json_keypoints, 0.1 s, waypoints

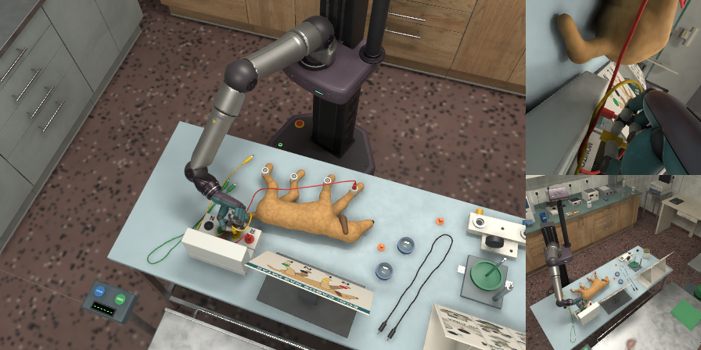R 707 168 86, 71 64 -30, -67 74 0, 1, tips 18 34 106, 19 56 108, 7 45 62, -10 44 56, -22 42 51. Camera 1026 688 1547, -32 -35 -88, -64 77 -7
{"arm": {"points": [622.6, 90.7, 121.4, 714.6, 159.9, 85.7, 700.2, 175.7, 85.7], "thumb": [18.2, 34.2, 106.2], "index": [18.7, 56.1, 108.0], "middle": [6.6, 44.9, 62.4], "ring": [-10.0, 43.7, 55.6], "little": [-21.7, 41.8, 50.7]}}

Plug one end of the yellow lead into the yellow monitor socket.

{"arm": {"points": [623.2, 90.8, 117.3, 714.2, 160.3, 80.3, 700.8, 175.1, 80.3], "thumb": [19.1, 44.0, 101.4], "index": [20.6, 46.9, 102.6], "middle": [6.5, 44.9, 62.3], "ring": [-10.1, 43.9, 55.2], "little": [-21.1, 41.7, 51.1]}}
